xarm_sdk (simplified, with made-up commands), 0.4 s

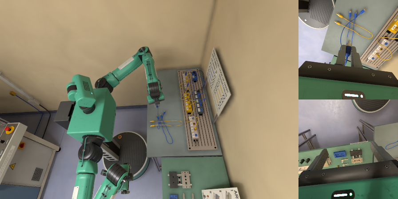R 298 -387 372, 0 0 -100, 0 100 0, 110. L 470 100 331, 2 -3 -100, 97 26 1, 14. Base. Camera 527 -484 1298, -10 55 -83, 99 0 -12
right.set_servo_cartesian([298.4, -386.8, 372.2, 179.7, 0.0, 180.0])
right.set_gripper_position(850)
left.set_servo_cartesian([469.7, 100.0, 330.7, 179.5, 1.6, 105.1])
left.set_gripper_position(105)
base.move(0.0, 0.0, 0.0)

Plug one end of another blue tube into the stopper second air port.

right.set_servo_cartesian([298.4, -386.5, 372.3, 179.8, 0.1, 180.0])
left.set_servo_cartesian([469.5, 108.5, 397.7, 179.5, 13.4, 118.6])
left.set_gripper_position(0)
base.move(0.0, -0.1, 0.0)
